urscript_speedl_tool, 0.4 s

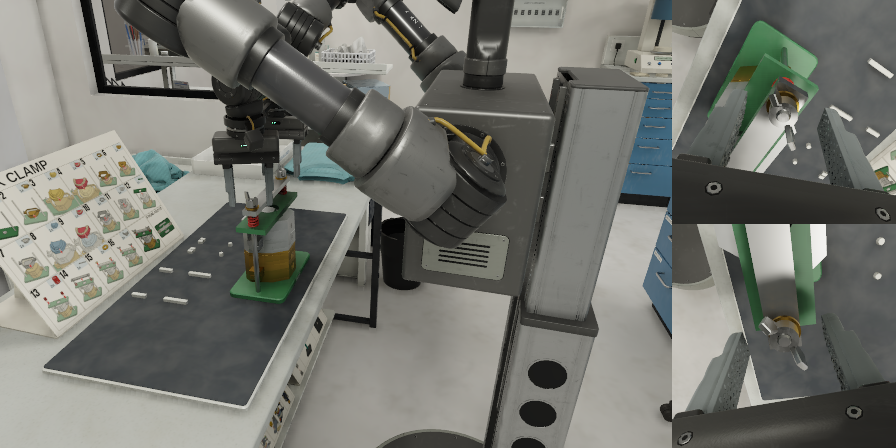R -114 342 987, 0 100 0, -99 0 13, 56. L -153 341 826, 0 100 1, -99 0 -10, 56. Base. Camera 1386, 0 43 90, 100 0 0

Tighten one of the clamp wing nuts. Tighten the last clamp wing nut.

speedl(in_tool([0.000, 0.000, 0.000, 0.00, 0.00, 0.00]), a=5) # right
rq_move(124) # right
speedl(in_tool([0.000, -0.002, 0.001, 0.00, 0.00, 0.00]), a=5) # left
rq_move(126) # left
set_base([0.000, 0.000, 0.000])
